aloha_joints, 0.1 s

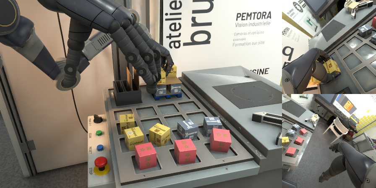R joints -83 78 47 113 -79 -100 -20, 398 -24 1040, 0 0 -100, 100 0 0, 96, tips 15 -12 123, 21 106 124, 4 106 125, -13 107 122, -28 104 102. L joints 66 44 -33 84 35 -85 -14, 490 512 845, 0 0 -100, -98 -20 0, 42, tips 15 -17 124, 21 -74 125, 4 -74 124, -12 -74 122, -28 -71 109. Torso joints 495. Base. Camera 458 -308 1157, -5 89 -44, 100 4 -2
[1.154, 0.767, -0.568, 1.462, 0.618, -1.475, -0.244, 0.44, 0.015, -0.017, 0.124, 0.021, -0.074, 0.125, 0.004, -0.074, 0.124, -0.012, -0.074, 0.122, -0.028, -0.071, 0.109, -1.446, 1.366, 0.817, 1.980, -1.387, -1.747, -0.356, 1.00, 0.015, -0.012, 0.123, 0.021, 0.106, 0.124, 0.004, 0.106, 0.125, -0.013, 0.107, 0.122, -0.028, 0.104, 0.102, 0.495, 0.000, 0.000, 0.000]

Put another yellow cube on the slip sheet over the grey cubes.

[1.155, 0.835, -0.536, 1.350, 0.649, -1.446, -0.304, 0.28, 0.016, -0.038, 0.120, 0.021, -0.061, 0.123, 0.004, -0.071, 0.124, -0.012, -0.071, 0.121, -0.028, -0.071, 0.109, -1.446, 1.367, 0.817, 1.980, -1.387, -1.747, -0.357, 1.00, 0.015, -0.012, 0.123, 0.021, 0.106, 0.124, 0.004, 0.106, 0.125, -0.013, 0.107, 0.122, -0.028, 0.104, 0.102, 0.495, 0.000, 0.000, 0.000]
